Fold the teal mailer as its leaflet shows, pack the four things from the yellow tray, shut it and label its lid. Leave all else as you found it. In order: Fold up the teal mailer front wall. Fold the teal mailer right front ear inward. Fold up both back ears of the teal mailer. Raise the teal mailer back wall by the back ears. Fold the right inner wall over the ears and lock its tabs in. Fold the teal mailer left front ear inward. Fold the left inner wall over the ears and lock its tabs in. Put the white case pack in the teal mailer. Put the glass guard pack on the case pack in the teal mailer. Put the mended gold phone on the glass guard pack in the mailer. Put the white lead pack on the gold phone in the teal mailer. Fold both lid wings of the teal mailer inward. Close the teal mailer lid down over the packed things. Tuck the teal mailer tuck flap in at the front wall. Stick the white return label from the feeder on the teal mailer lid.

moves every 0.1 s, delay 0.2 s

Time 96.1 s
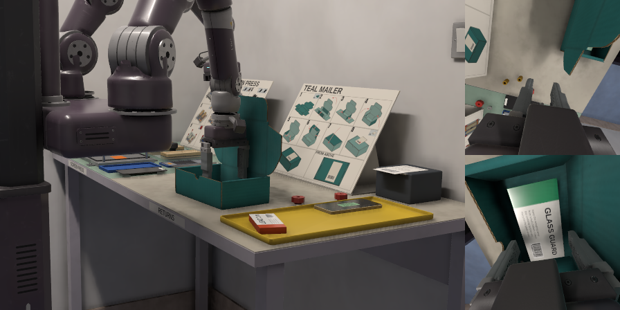C509 R497571638500600500585500553091e483449609 L495538697506599491420500440034e446442668

R521495445499527500500
R526499447499528500500
R531500449499528500500
R535500452499529500500
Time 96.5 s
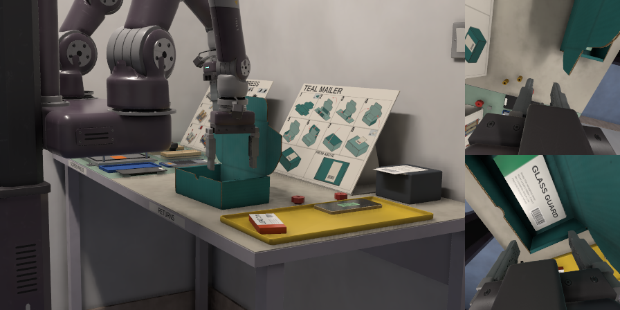C509 R503566617500600501598500521091e489443596 L495538697506599491420500440034e446442668

R539501460499530500497
R547502479499530500500
R553502497499530500500
R556502510499530499500
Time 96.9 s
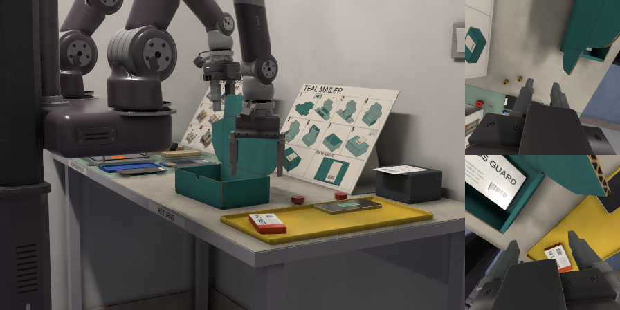C509 R518566600499600501598501479088e500444586 L495538697506599491420500440034e446442668

R556502517499529499500
R555502520500527499500
R554502520500527499497
R555502519500528499500
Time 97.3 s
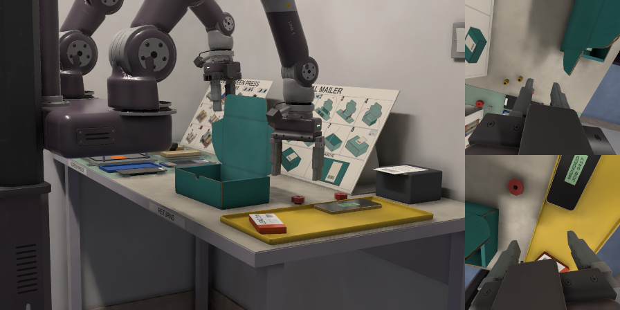C509 R542567605499600500581501442088e510453588 L495538697506599492420500440034e446442668

R550508518500525499500
R538524514501519499500
R523531508501512499500
R511521503
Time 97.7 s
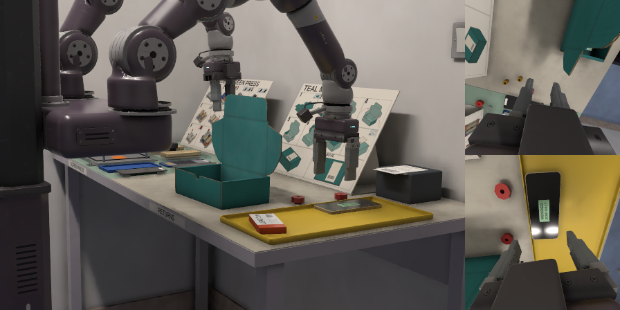C509 R563570613499600499555500417085e520467591 L495538697506599492420500440034e445442668

hold
hold
hold
hold
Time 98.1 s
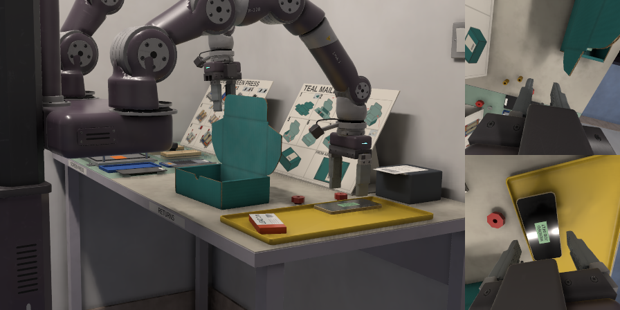C509 R567577615500600500549500413085e522472592 L495538697506599492420500440034e445442668

R503505496502500501496
R506510492504500502492
R507512490506500503500
R507512490506499503500
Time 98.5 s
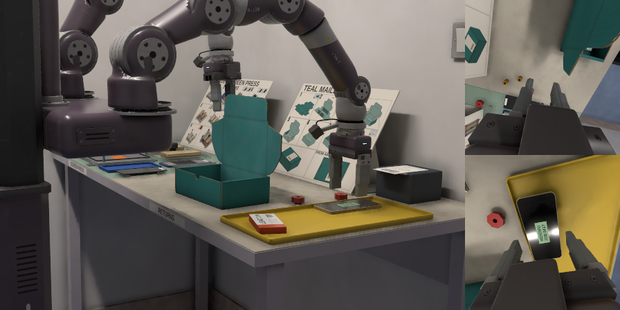C509 R568578614499600502549502413077e524474590 L495538697506599491420500440034e446442668

R504513494
R500513497
R498510499
R499505500500500499493
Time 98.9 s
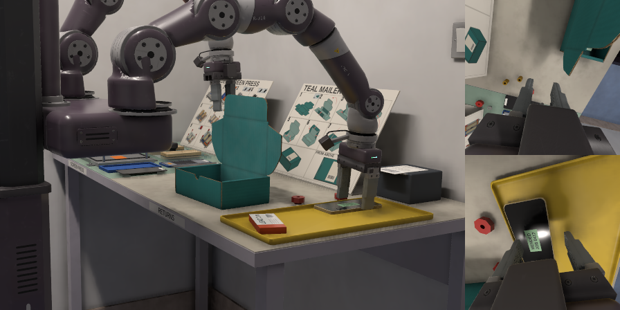C509 R571584611495600508550509414077e527480587 L495538697506599492420500440034e445442668

R500504499
R501504497501500500489
R502504495
R502504494500500501493
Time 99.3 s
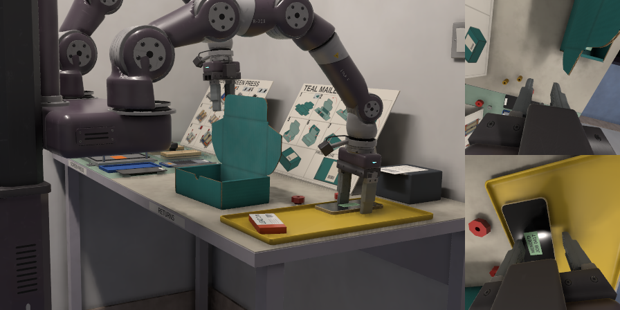C509 R571585611496600508550509414063e527481587 L495538697506599491420500440034e446442668

R501503494500500501500
R501504495501500500500
R500503496
R499502497500500500500
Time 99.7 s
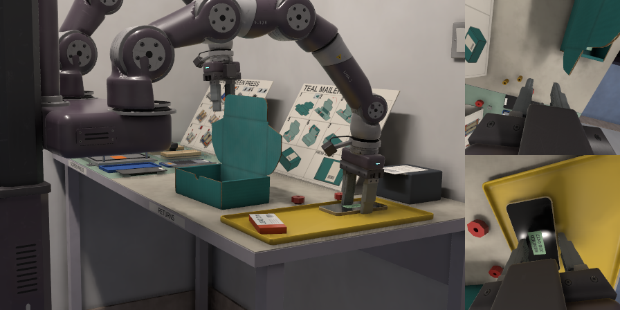C509 R572585609494599510549511414056e528481586 L495538697506599491420500440034e446442668

R499498497
R498492499499500500528
R496485504494500497500
R494482508490500494500
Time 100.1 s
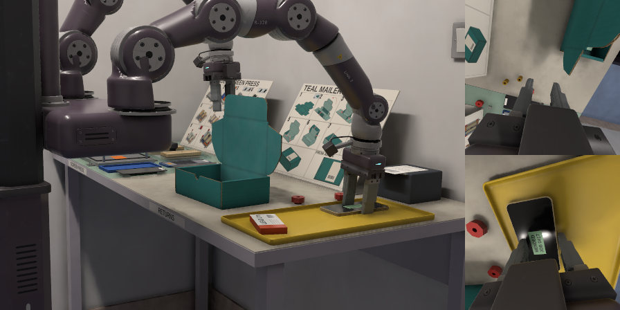C509 R572585608494599510549512414059e528480585 L495538697506599491420500440034e446442668

R494488507492500495500
R497495503
hold
hold
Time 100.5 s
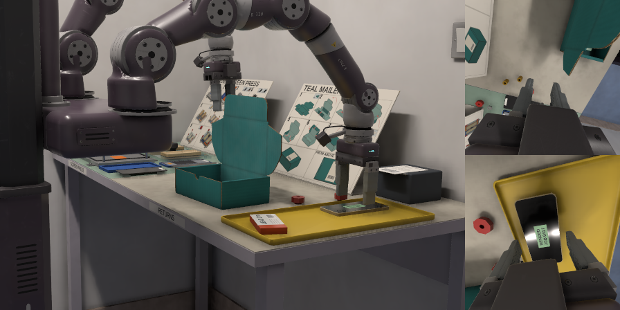C509 R570580611500600500549500413084e524475590 L495538697506599491420500440034e446442668

R501503498
R502507498
R501511498
R500514499
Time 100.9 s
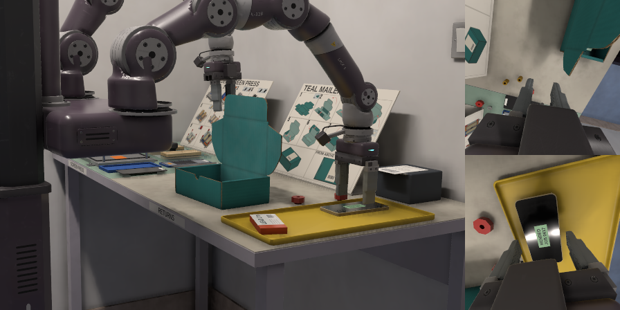C509 R571581610500600500549500413084e525477590 L495538697506599492420500440034e445442668

R499511499
R499507500500500500496
hold
R498499501500500500496
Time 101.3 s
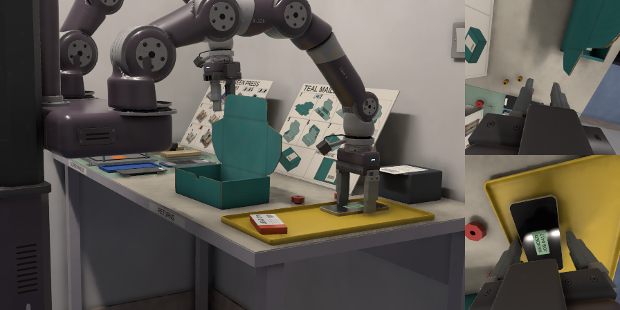C509 R571586610500600500549500413084e526481590 L495538697506599492420500440034e445442668

R498499501
R499499501500500500496
hold
R499499500500500499496
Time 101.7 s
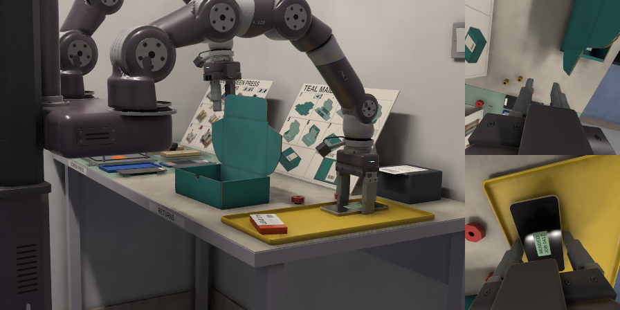C509 R571586610500600500549500413072e526481590 L495538697506599492420500440034e445442668

hold
R499499499500500500496
hold
hold
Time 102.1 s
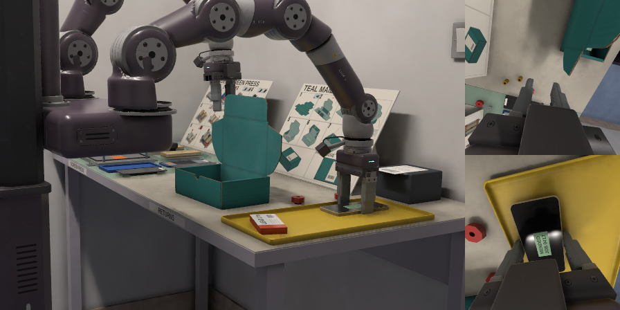C509 R571586611500600500549500413072e526481590 L495538697506599492420500440034e445442668

R493478497500497500500
R483460494500492500500
R467462488500484500500
R452477482500477500500
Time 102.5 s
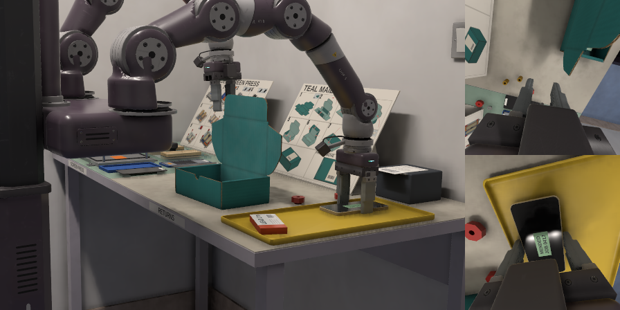C509 R570581610500600500552500415072e523472589 L495538697506599491420500440034e445442668

R445485479499473500500
R445487478499472501500
R444487478499472501500
R444487478499473501500
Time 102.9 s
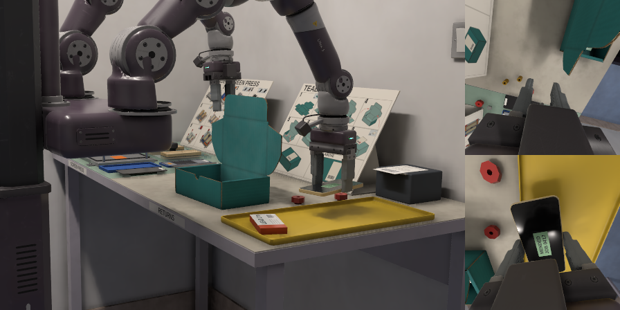C509 R551572603501600500577499436072e513456586 L495538697506599491420500440034e446442668

R444488479499472501500
R444488484499471501500
R450491505500470501500
R457494528500469501500e479491523 Le501502500
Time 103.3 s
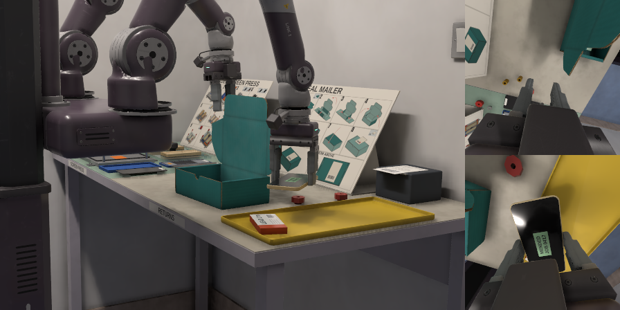C509 R528568594501600500596499471072e502445582 L495538697506599491420500440034e446442668

R464497545500468501500e480497532
R468498551500470501500
R470498553501471501500
R470498553501471500500
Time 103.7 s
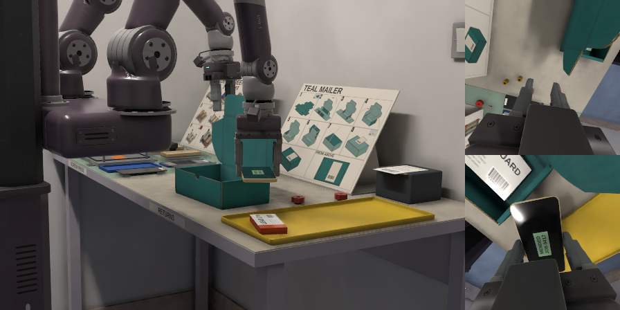C509 R511566606500600499599500515072e492443593 L495538697506599492420500440034e446442668

R471498552501475500500
R474499553501481501500
R479506550501489501500
R484512544
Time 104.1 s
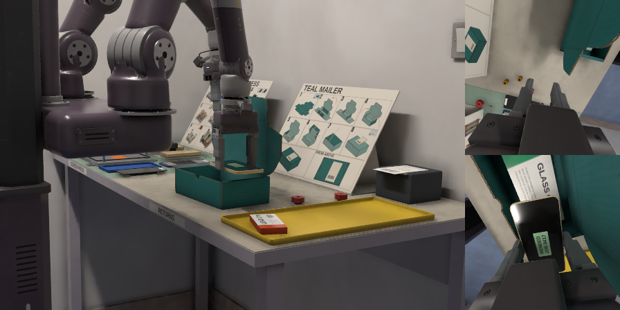C509 R500565628501600499586500551072e483446605 L495538697506599492420500440034e445442667

R491509526
R497503509
hold
hold
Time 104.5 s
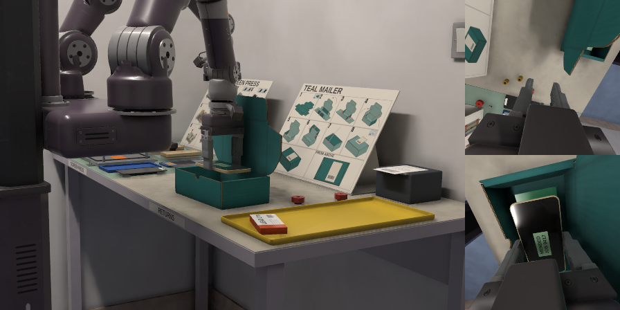C509 R495569643500600499583500556072e480451612 L495538697506599491420500440034e445442668

hold
hold
R499518500
R499535499
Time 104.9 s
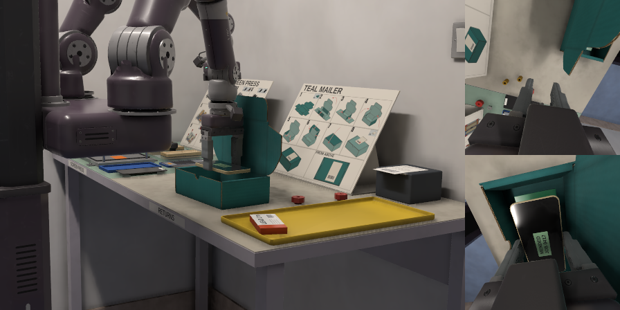C509 R495569643500600500583500556072e481451612 L495538697506599491420500440034e445442668

R499534498
R500520499
R500509499
hold
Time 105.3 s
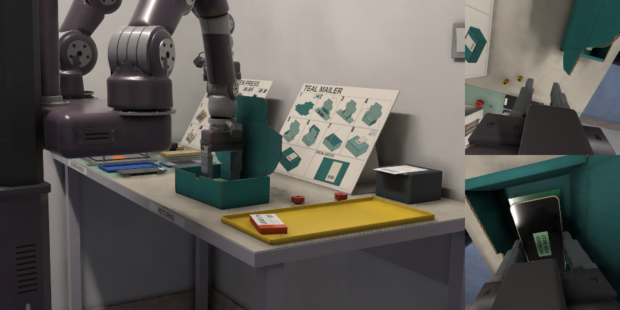C509 R495581643500600500583500556072e483461618 L495538697506599491420500440034e445442668

hold
hold
R499500498500500500510
R499500498500500500508
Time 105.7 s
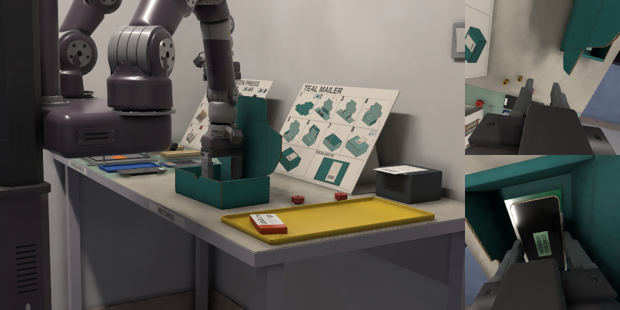C509 R495582643500600500583500556072e483461618 L495538697506599491420500440034e445442668

hold
hold
R500496499
R500477499
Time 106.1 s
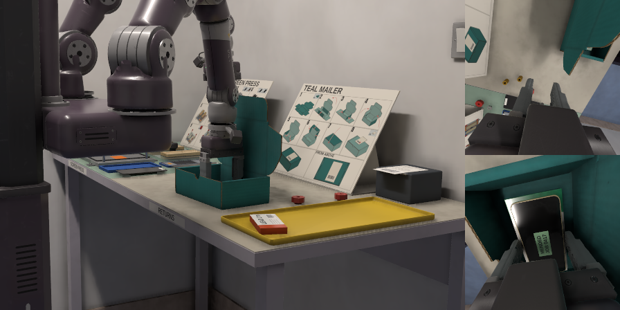C509 R495582643500600500583500556080e483461618 L495538697506599491420500440034e445442668

R501457495
R504457479500503500500
R508470461500507500497
R513484450500509500500
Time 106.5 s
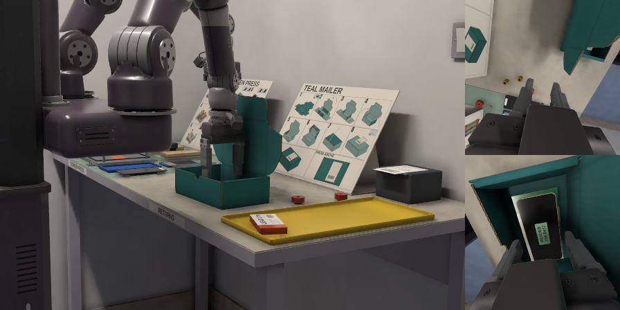C509 R495570640500600500584500555080e481451611 L495538697506599491420500440034e445442668

R518493446499509500500
R523498447499509500500
R527500449499510500497
R530500450499510500500
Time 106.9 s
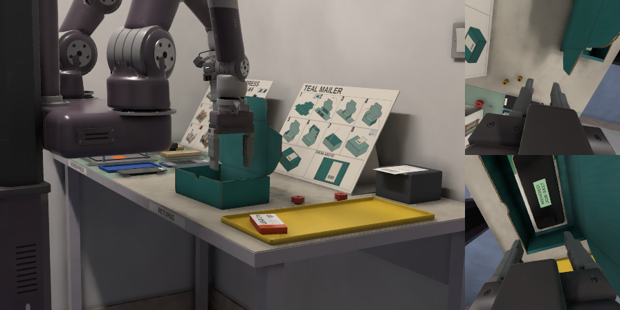C509 R503566619500600501590500544077e487444598 L495538697506599491420500440034e445442668

R531500450499509499500
R534501453499509499500
R537503455499510499496
R541505459499510499500
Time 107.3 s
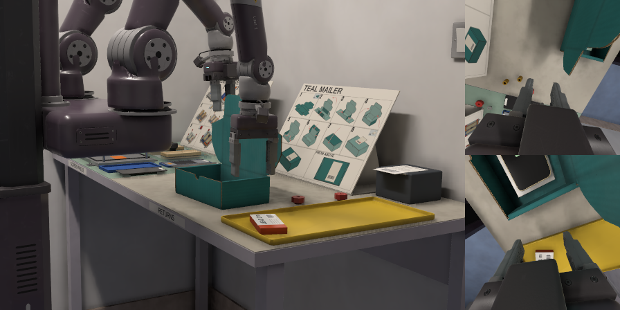C509 R515566600499600501595500531074e497443586 L495538697506599491420500440034e445442668

R542508463499509499500
R536518470499507499500
R527527478499506499500
R514521488
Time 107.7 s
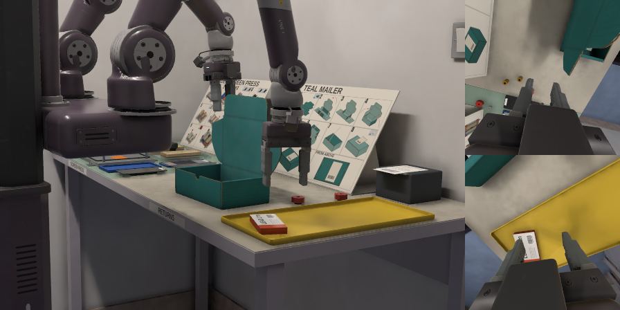C509 R532571585499600501598500519070e508449577 L495538697506599492420500440034e445442668

hold
hold
hold
hold
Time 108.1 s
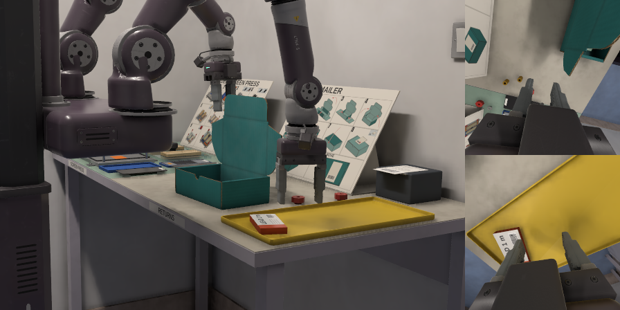C509 R536576582500600500599500516070e513453576 L495538697506599492420500440034e445442667

B499500500
B490500500
B475500501
B460500501
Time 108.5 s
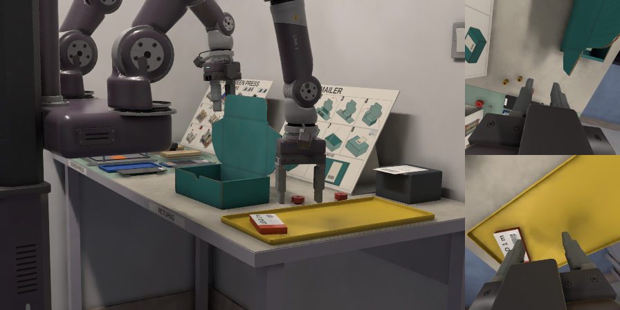C509 R535576582500600500599500516070e512453575 L495538697506599491420500440034e444442667

B455500501
B459500500
B473500500
hold
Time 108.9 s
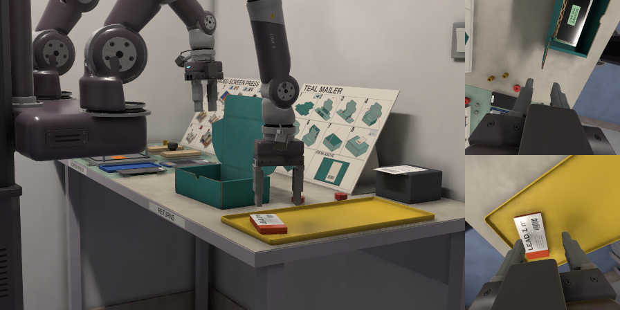C509 R519575571501600501599499517070e498453565 L478537686507599492420501440034e430442657

hold
hold
hold
hold
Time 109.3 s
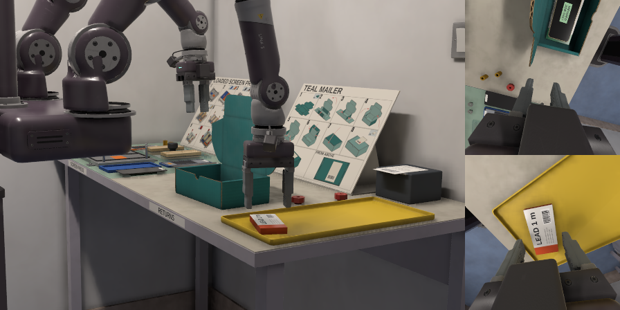C509 R519576571500600500599500517070e496454564 L479539686506599491420500440034e428443656

hold
hold
hold
hold
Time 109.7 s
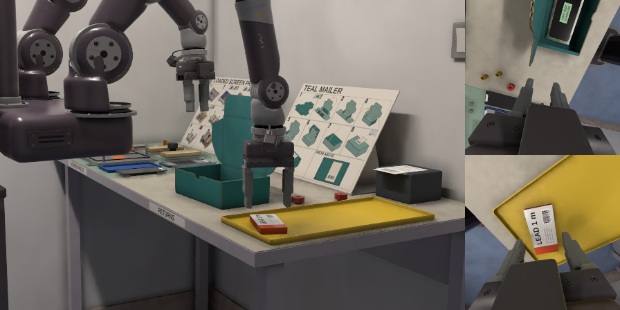C509 R518576570500600500599500517070e496453564 L477538685507599492420500440034e428442656

hold
R499507500
R500516501500499500500
R501522501
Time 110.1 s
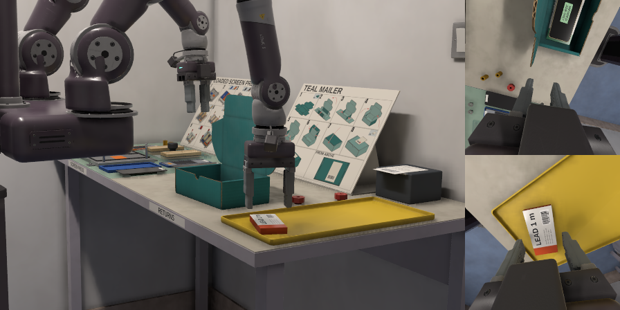C509 R518577571500600500599500517070e496454564 L478538685506599492420500440034e428442656

R500521500
R499515500
R499506500
R499501500
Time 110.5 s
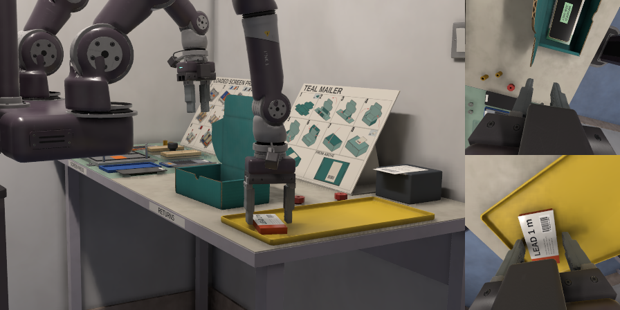C509 R519586571500600500598500517070e501461566 L478538685506599492420500440034e428442656

hold
hold
R499499499500500500497
hold
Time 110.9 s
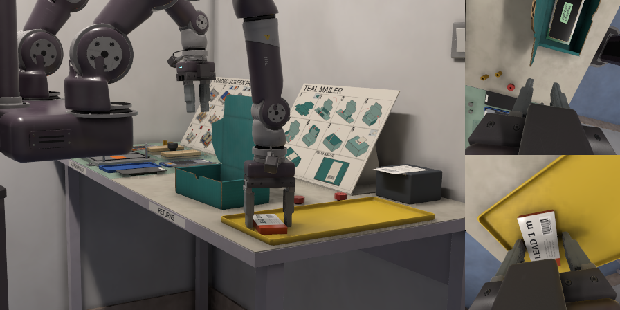C509 R519586571500600500598500518070e501462566 L478538685506599492420500440034e428442656

R498499499500500500497
hold
R499499500500500500497
hold
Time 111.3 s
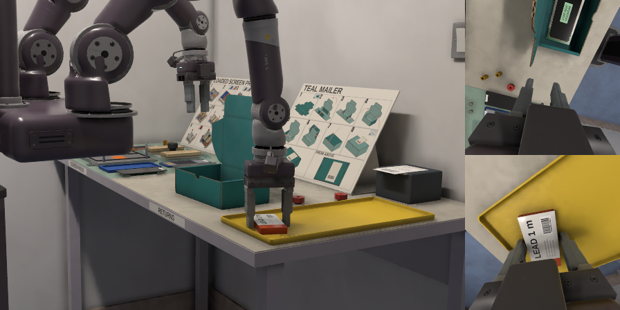C509 R519586571500600500598500517064e501462566 L478538685506599492420500440034e428442656

R499499500500500499497
hold
R499499500500500500497
hold
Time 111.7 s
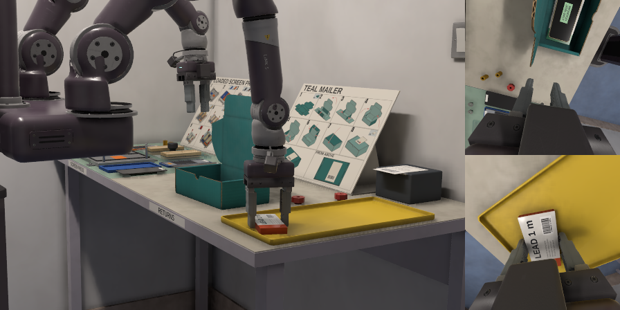C509 R519586571501600500598499518058e501462566 L478538685506599492420500440034e428442656

R500500500500500500497
hold
R500499500500500500497
hold
hold
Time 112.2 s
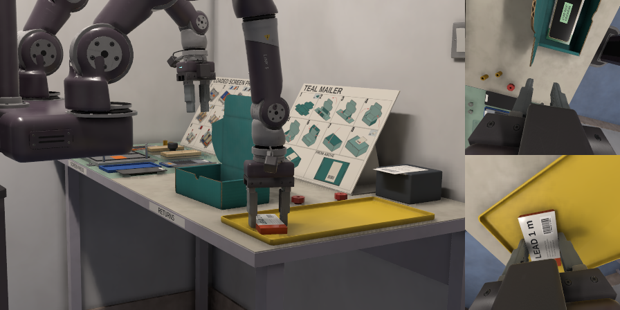C509 R519586571500600500598500518054e501462566 L478538685506599492420500440034e428442656

hold
R498499499500501500497
hold
R498487503500499500500
R497466509500498500500
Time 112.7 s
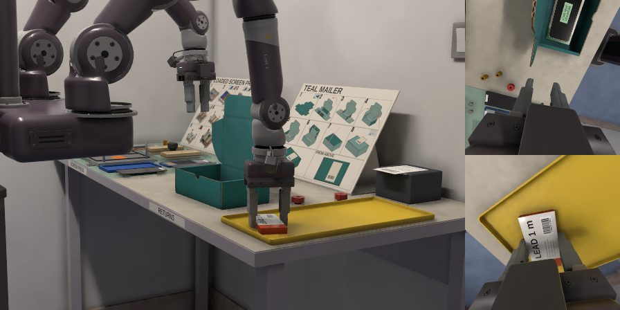C509 R519586571500600500599500517054e501462566 L478538685506599492420500440034e428442656

R492455522500495500500
R486461538500491500500
R482471550500489500500
R480478556501488500500
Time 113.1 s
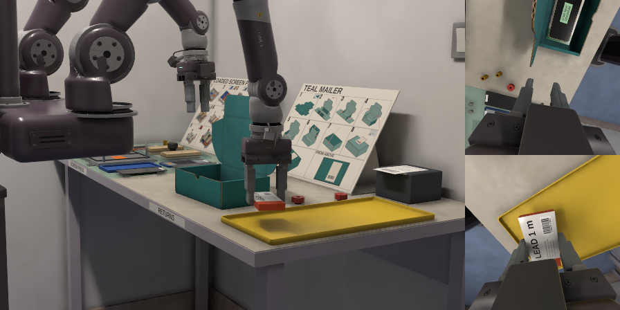C509 R516571580501600500597500524054e491450570 L478538685506599492420500440034e428442656

R480485558501488501500
R479493558501488501500
R478497558501488501500
R478498558501488500500
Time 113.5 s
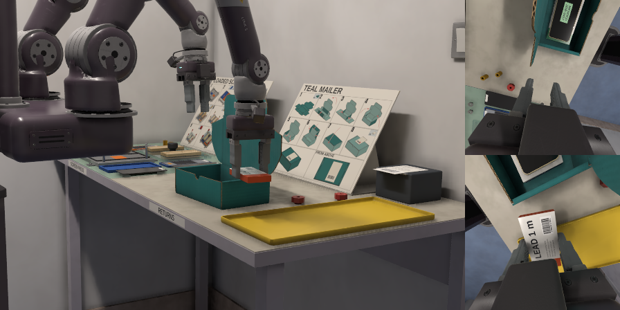C509 R508565603501600499592500540054e481447582 L478538686506599492420500440034e428442656

R478499559501489501500
R479499559501491501500
R480503556501493501500
R483510550
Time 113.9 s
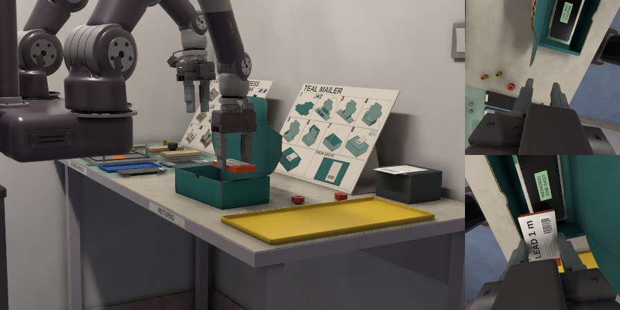C509 R500565627500600499585500553054e475452595 L478538686506599492420500440034e428442656

R488512536501499500500
R494507518
hold
hold
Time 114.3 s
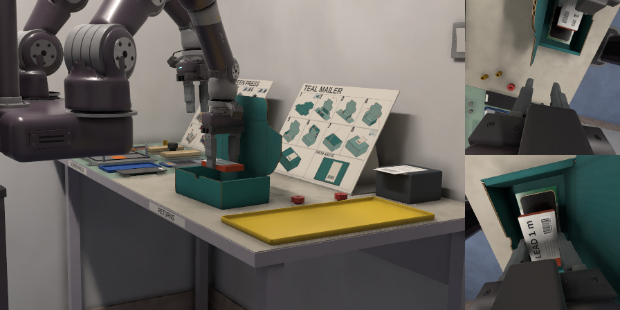C509 R495569643500600499583500556054e472459604 L478538686506599491420500440034e428442656

hold
hold
R500515499
R500529499
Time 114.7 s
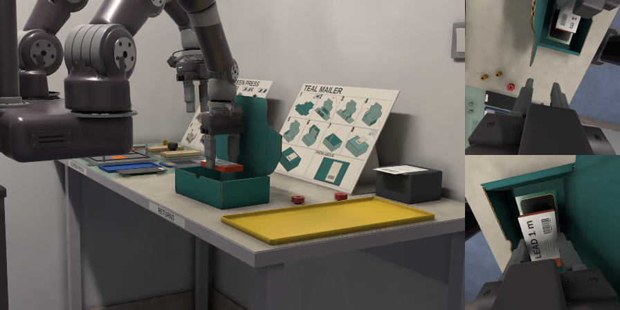C509 R495569643500600500583500556054e472459604 L478538686506599491420500440034e428442656

R500529499
R499519499
R499509498
R499502498
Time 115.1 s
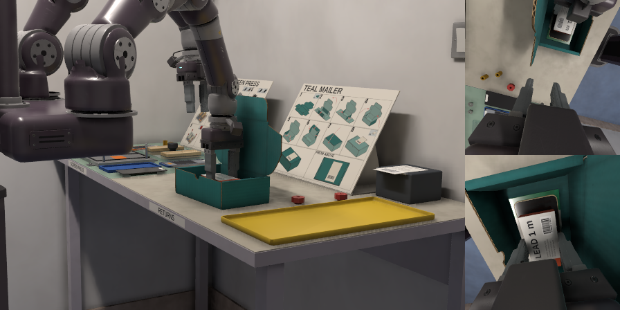C509 R495579643500600500583500556054e474466607 L478538686506599491420500440034e428442656

hold
hold
R500500499500500500509
hold
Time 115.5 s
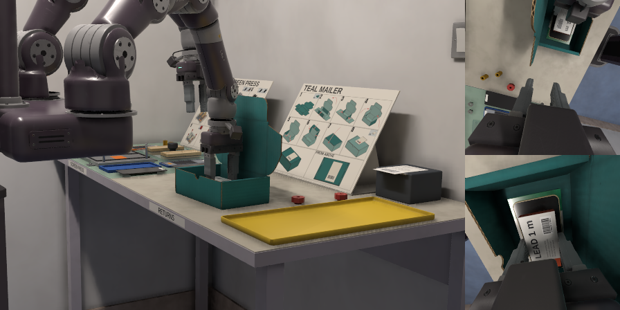C509 R495580643500600500583500556054e474467607 L478538686506599491420500440034e428442656

hold
hold
R500495499
R500476498
R501456493500500500495
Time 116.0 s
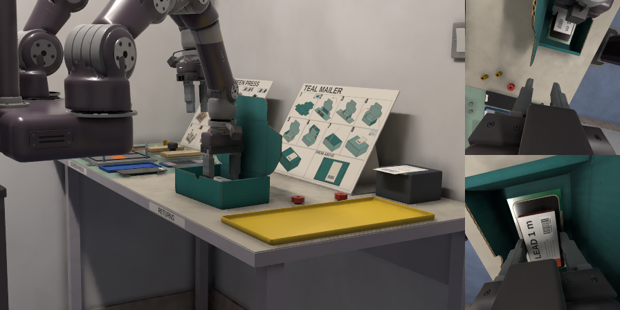C509 R495580643500600500583500556063e474467607 L478538686506599491420500440034e428442656

R505452478501500501500
R509460463502500501495
R515466456502500502500
R519468456502500502494
